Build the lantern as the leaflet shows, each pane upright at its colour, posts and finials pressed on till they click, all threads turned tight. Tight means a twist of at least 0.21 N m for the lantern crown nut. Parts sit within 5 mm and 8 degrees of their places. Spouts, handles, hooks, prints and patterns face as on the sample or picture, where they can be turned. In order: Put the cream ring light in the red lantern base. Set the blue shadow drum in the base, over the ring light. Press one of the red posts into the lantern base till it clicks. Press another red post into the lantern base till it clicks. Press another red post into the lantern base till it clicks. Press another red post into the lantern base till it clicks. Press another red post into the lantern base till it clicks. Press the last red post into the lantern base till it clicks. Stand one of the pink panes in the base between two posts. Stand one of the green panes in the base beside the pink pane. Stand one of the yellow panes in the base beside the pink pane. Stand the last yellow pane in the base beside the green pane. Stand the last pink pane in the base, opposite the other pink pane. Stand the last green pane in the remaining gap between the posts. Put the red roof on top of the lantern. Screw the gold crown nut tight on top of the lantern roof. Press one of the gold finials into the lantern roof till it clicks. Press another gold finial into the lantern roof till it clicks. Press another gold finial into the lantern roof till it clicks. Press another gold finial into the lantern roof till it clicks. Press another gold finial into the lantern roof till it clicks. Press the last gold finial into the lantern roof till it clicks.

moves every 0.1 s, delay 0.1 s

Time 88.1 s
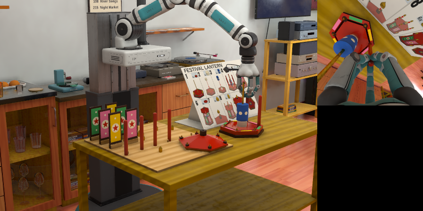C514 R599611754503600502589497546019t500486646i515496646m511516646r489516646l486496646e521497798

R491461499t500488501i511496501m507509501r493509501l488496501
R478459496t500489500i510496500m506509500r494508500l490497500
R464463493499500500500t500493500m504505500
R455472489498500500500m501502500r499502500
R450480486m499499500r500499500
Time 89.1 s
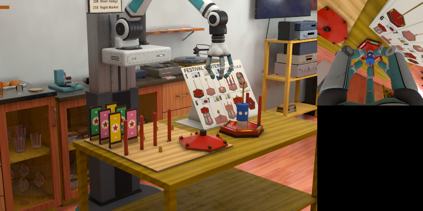C514 R559589738503600497589498546043t500471647i528491646m518524646r483524646l472491646e494472800

R454504468498500501500
R456506466
R457507466498500500500
R458510465
R458512465498500500500
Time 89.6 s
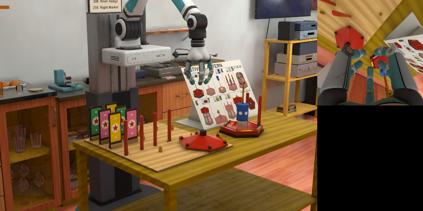C514 R535593719503600495589499546043t500471647i528491646m518524646r483524646l472491646e486472792

R459514466
R459516468498500500500
R461519472
R465519475498500500500
R472519481
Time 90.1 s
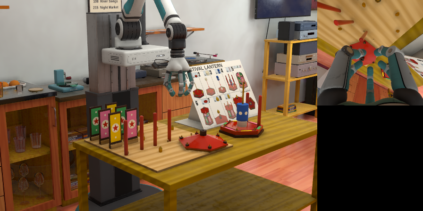C514 R514603702504600493589500546043t500471647i528491646m518524646r483524646l472491646e480478781

R480518488
R488514493
R493511496
R496508499
R498504500
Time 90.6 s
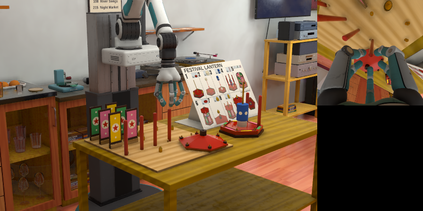C514 R507611697504600492589501546043t500471647i528491646m518524646r483524646l472491646e478482776

R499501501
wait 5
R500499501
hold
R500499501
hold
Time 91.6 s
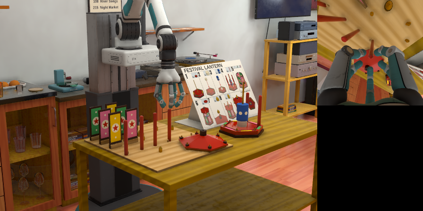C514 R507611697503600492589501546043t500471647i528491646m518524646r483524646l472491646e478483776

hold
R499505501t500502500m500499500r501499500l501500500
R499512501t500505500i497501500m498497500r502496500l504501500
R500515501t500505500
R500515501t500505500i497501500m497497500r503496500l504501500
R499511501t500505500i497501500m497497500r503496500l504501500
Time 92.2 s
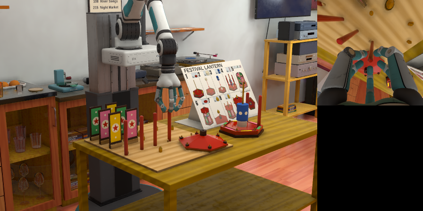C514 R508617697503600492589501546035t500476647i526491646m516522646r485521647l476492646e479486773

R499507501t500505500i497501500m498497500r503496500l504501500
Rt500505500i497501500m498496500r503496500l504501500
Rt500505500i496501500m498496500r503496500l504502500
R499499501t500505500i496501500m497496500r503496500l504502500
Rt500505500i496502500m497496500r503496500l504502500
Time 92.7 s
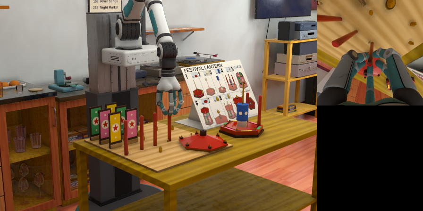C514 R507619697503600492589501546021t500484647i521493646m512517646r489515647l481494646e480487772

Rt500505500i496502500m497496500r503496500l504501500
Rt500505500i496502500m497496500r503496500l505501500
Rt500505500i496501500m497496500r503495500l505501500
Rt500500499i496501500m497496500r500499499l505502500
Ri496501501m500500499l505502500
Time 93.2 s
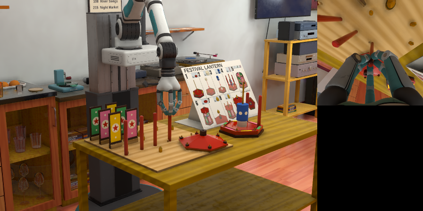C514 R507619697503600492589501546013t500488648i516495646m509513648r491512648l487496647e480487772

Ri496501500l501501500
Ri495502500
R500497501t500505498i494502497m495494497r504495497l508502496
R499493501t500512493i484505489m488484490r511485490l519506488
R500489501t500515491i479507485m486481486r514481486l524507484
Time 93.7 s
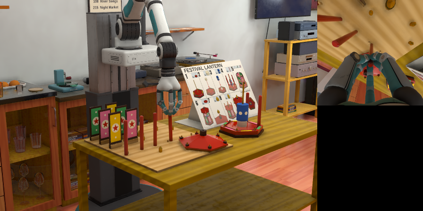C514 R507618698503600492589501546011t500489646i512496647m509512646r491511646l489496647e479486773

R503481501
R508473503r513483487l522508485
R521469506l521508485
R535470509501499501500
R544475511
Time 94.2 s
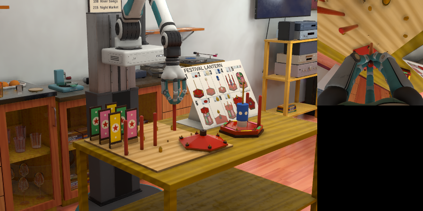C514 R517605700503600492589501546010t500489646i512496646m509511646r492511646l489496647e482481779

R548481512500499500500
R550486513
R551489513501499500500
R551492513501498500500
R551495513
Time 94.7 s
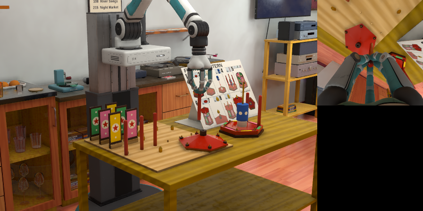C514 R545597706502600493587502548010t500489646i512496646m509511646r492511646l489496647e493483783

R551497513501499499500i481506487
R551499513
R551501513500499500500
R551502513500498500500
R551505513
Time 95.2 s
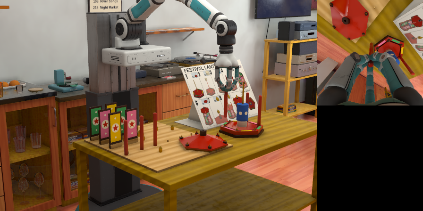C514 R574598714502600494586502550010t500489646i512496646m509511646r492511646l489496647e508493784

R549507513
R546510512501499499500t500515491i480507486m486481485r513482486l522508484
R541512510
R531514508t500516490i479507485m486480484r514481485l524509483
R521514506t500516489i477507483m485478482r515480483l525509481
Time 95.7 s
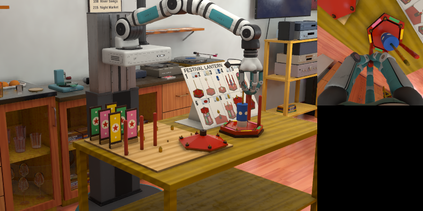C514 R598604720502600495586501551010t500489646i512496646m509511646r492511646l489497647e521513785

R512512504t500517489i476508482m484477481r515479482l526509480
R506510502
R502507501t500513492i482506488m487482486r512484487l521508486
R500504500
R498501500
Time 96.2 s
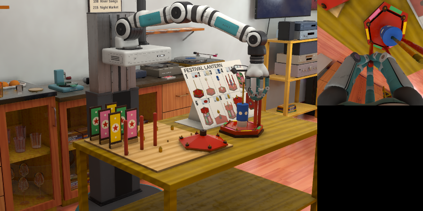C514 R603610721502600495586501551010t500489646i512496646m509511646r492511646l489497647e523520785

Rl521508485
R498499500
hold
hold
R497502500
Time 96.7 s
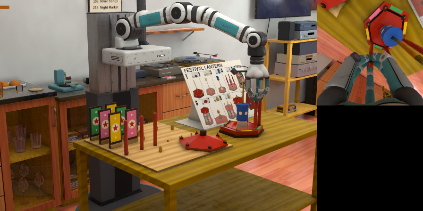C514 R603610721502600495586500551010t500489646i512496646m509511646r492511646l489497647e523520784

R496505499501500499500
R496505499
R497504499
R498504500
R498504500
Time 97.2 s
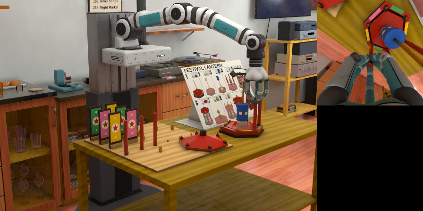C514 R602613720503600496586499551010t500489646i512496646m509511646r492511646l489497647e523521784

R499503500
R499503500
Rm487481485
Rt501515491i480507486m485479483r514481485l523509483
Rt501517489i477508483m483477480r515479482l526510480
Rt501519487i475509481m482475477r517477479l528510477
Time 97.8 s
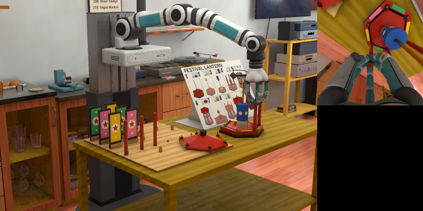C514 R602614720503600496586499551009t500489646i512496646m509511646r492510646l490497647e523522784

R498502501t501519487
R498505501t501519487r517477480l528510478
R498509501t501519487i475508481
R497512501
R497514501
R497515501i474509479m482477479l529509477
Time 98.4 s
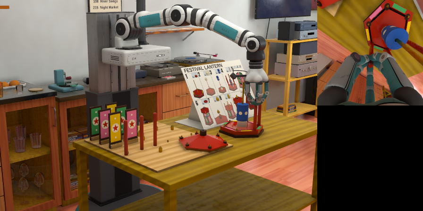C514 R602615720504600495586499551009t500490645i512496646m509511646r492510646l490497646e524523783

R497513501
R497508501
R497503501
R498499501
R498497501
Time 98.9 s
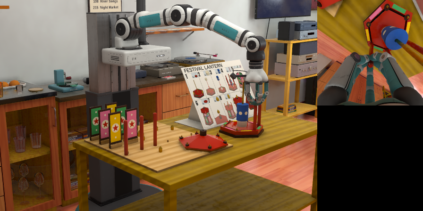C514 R602615720503600496586499551009t500489645i512496646m509511646r492510646l490497646e523523784

hold
R498497501t500517490i476508483m484479483r515480483l526509481
Rt500513492i481506487m487483487r512484487l521507485
Rt500514491i480507486m486482486r513482486l522508484
Rt500512493i483506489m489485489r511486489l519506488
R498499501t500504498i494502497m496495497r504495497l507502497
R498500501t500499500i500500499m500500499r500500499l500500499
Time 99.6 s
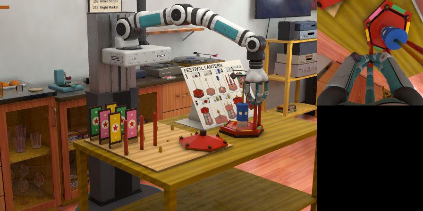C514 R602614720503600496586499551010t500489646i512496646m509511646r492511646l489496647e523522784

Ri501500500m500501500r500501500l500500499
Rr500500499l500500499
Rt500499500i501500500m500501500r500500499l500500499
R498498500t500497500i503499500m502502500r499502500l498499500
R498492500t500492500i507498500m504506500r496506500l492497500
R498484500t500489500i509497500m506508500r494509500l488496499
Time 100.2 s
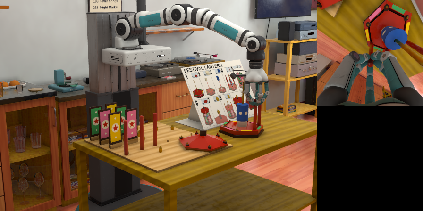C514 R602613720503600496586499551019t500484646i516494646m511515646r489514646l485495647e523522784

R496476500t500488500i511497500m507509500r493510500l488496499
R492472498500499500500t500491500i509497500m505508500l490497500
R479473494500496500500m503504500
R466477489500493501500m501501500
R457482486500491501500
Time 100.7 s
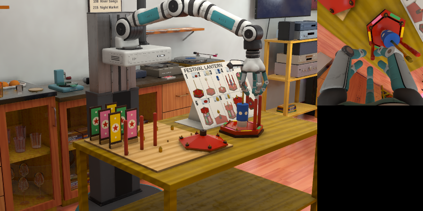C514 R594600717503600496583500556043t500471646i528491646m518524646r483524646l472491646e518508784

R452487484501491501500
R450491483501491501500
R450494483500491501500
R450495484500491501500
R450496484501491501500
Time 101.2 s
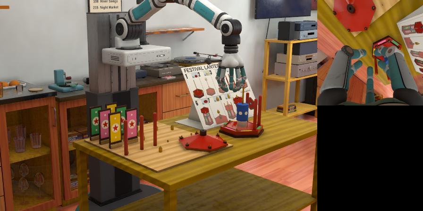C514 R568596708502600497571501570043t500471646i528491646m518524646r482524646l472491647e504493781

R450498483501492501500
R449500483500492501500
R449500483500492501500
R450501484500492501500
R450502483500492501500
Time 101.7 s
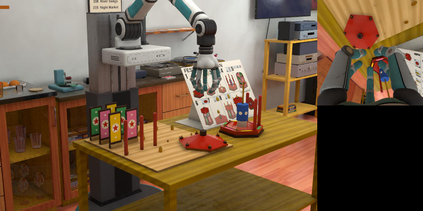C514 R540596699502600498559501580043t500471646i528491646m518524646r482524646l472491647e492487778

R450504483501492501500
R450505484501492501500
R451506484500492501500
R451508484500492501500
R452510484500492501500
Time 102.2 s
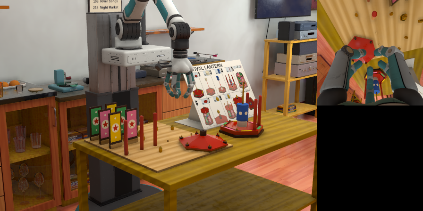C514 R513600689500600500546500589043t500471646i528491646m518524646r482524646l472491647e481487772

R456512486500494500500
R462513488500495500500
R471514491
R479513494500499501500
R487511497
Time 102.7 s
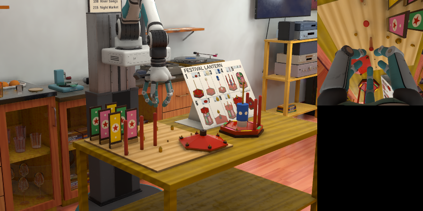C514 R494608683500600500539500592043t500471646i528491646m518524646r482524646l472491647e473491767

R492509498
R496506500
R499504501
hold
hold
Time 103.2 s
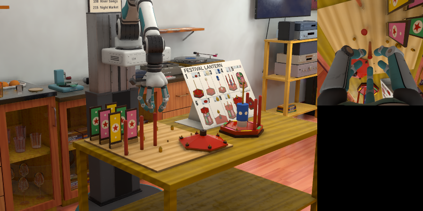C514 R492611682500600500539500592043t500471646i528491646m518524646r482524646l472491647e473493765

hold
hold
R500505501t500501500i499501500m499499500r501499500l501501500
R500511501t500504500i496502500m497497500r503497500l504502500
R500515501
R500515501t500504500i496501500m497497500r502497500l505501500
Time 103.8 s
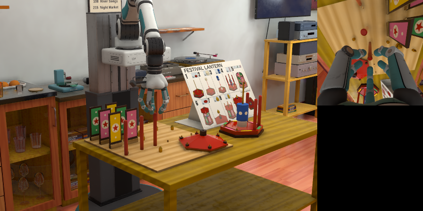C514 R492615682500600500539500592038t500473646i526492646m516522646r484522646l474492647e473495764

R500511501t500504500i496501500m497496500r502496500l505501500
R500506501t500504500i496501500r502496500l505501500
Rt500504500i496501500m497496500r503496500l505502500
Rt500504500i495501500m497496500r503496500l505502500
R499499501t500504500i495501500m497496500r503496500l505502500
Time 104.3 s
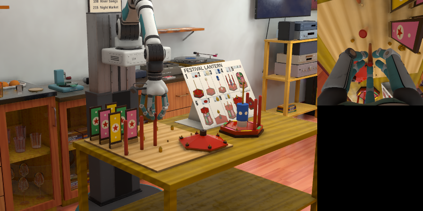C514 R493619682500600500539500592026t500479646i521493647m512517647r487517646l480494647e473497763

Rt500504500i495502500m497496500r503496500l505502500
Rt500504500i495502500m497496500r503496500l505502500
Rt500504500i495502500m497496500r503496500l506502500
Rt500505500i495502500m497496500r503496500l506502500
Rt500505500i495502500m499499500r503496500l502500499
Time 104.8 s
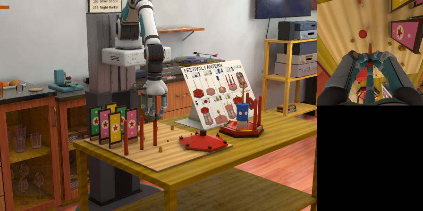C514 R492619682500600500539500592014t500485646i514495647m509512647r491512647l487496648e473497763

Rt500501500i497501499m498497499r502498499l504501498
Rt500508495i487504492m491488492r508489492l515505491
R500499501t500515489i477507483m485479483r514480483l525508483
R500497501t500520486i471509477m482475477r518476478l530510477
R500493501
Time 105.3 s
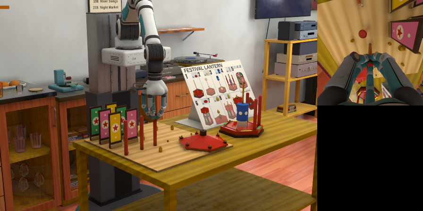C514 R493619682500600500539500592009t500488646i512496647m507510647r492510646l489496647e473497763

R500489502r517477479l529510477
R503481504
R508473508500498500500
R519469516500494500500
R529471525500490500500
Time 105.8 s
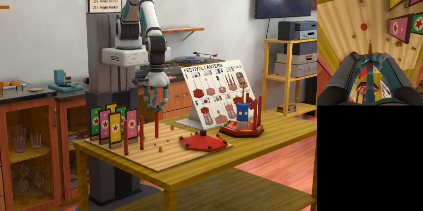C514 R497608686500600500535500594009t500488646i512496647m507510646r492510646l489496647e474490768

R537476531500488500500
R540481533500488500500
R541486534500489500500
R541490535501489500500
R541492535501488500500
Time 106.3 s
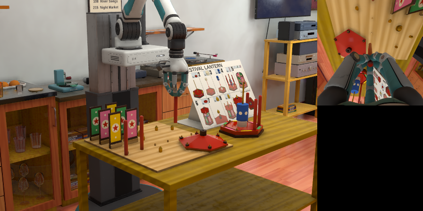C514 R519599704499600500513500599009t500488646i512496647m507510646r492510646l489496647e483480780

R541493534500488499500
R541496535500489499500
R541497535501489500500
R541498535501489500500
R541500535500489499500
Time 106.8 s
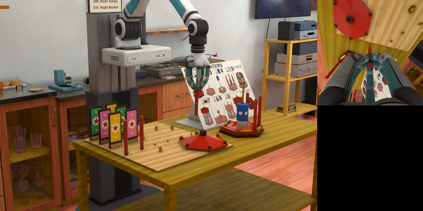C514 R542597723499600500491500600009t500488646i512496647m507510646r492510646l489496647e492476790

R541502535500490499500
R541503534500490500500
R541505534500489500500
R540508534501490499500
R537510531501491499500
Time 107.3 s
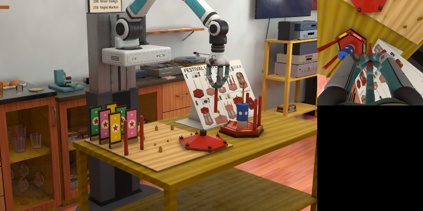C514 R566600742499600500472500596009t500488646i512496647m507510646r492510646l489496647e503479797

R533512528500492499500
R526513522500495499500
R519513516
R511512510
R505510506
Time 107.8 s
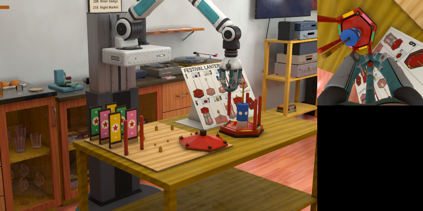C514 R580607753500600500464500593009t500488646i512496647m507510646r492510646l489496647e511484799

R501507503
R500504501
hold
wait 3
R498499500
R497499499
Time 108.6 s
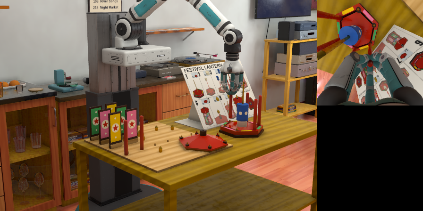C514 R580610754500600500464500593009t500488646i512496647m507510646r492510646l489496647e512486799

hold
hold
hold
R498502501
R498505501
R498505501
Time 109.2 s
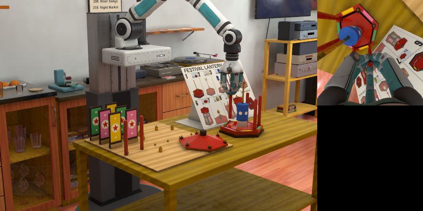C514 R580611753500600500464500593009t500488646i512496647m507510646r492510646l489496647e513486799

R499504500
R499504500
R499504500t500518488l528511478
R498504500
R498503500
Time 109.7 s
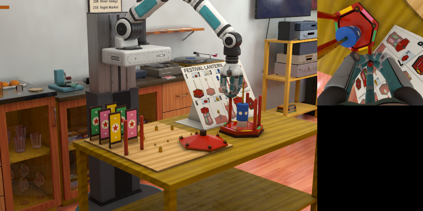C514 R580614753500600500464500593009t500488646i512496647m507510646r492510646l489497647e514487798

hold
hold
R499505501
R498509501
R498511501
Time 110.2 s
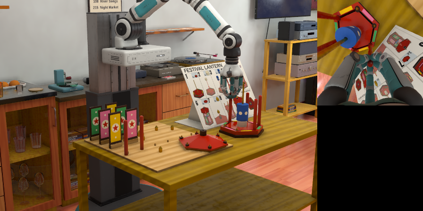C514 R580614753501600500464501593008t500488646i512496646m507510646r493510646l489497647e514488798

R497513501l529509477
R497514501
R497513501
R497508501
R497502501
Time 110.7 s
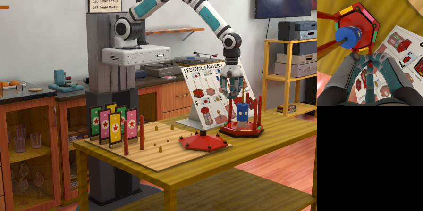C514 R580615753501600499464501593008t500488646i512496646m507510646r493510646l489496646e514488798

R498499501
R498497501
R497496501
hold
hold
